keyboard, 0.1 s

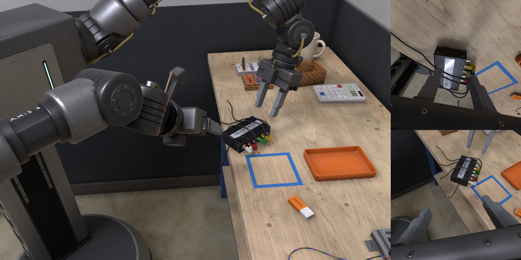R -13 446 584, 40 68 61, 91 -23 -33, 90. L 178 513 764, -28 94 -19, 56 -1 -83, 49. Camera 602, -2 61 79, 100 3 0

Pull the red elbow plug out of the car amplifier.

R> d3 f2 w7 i3 e3 x5 L> a4 f2 s18 e3 x21
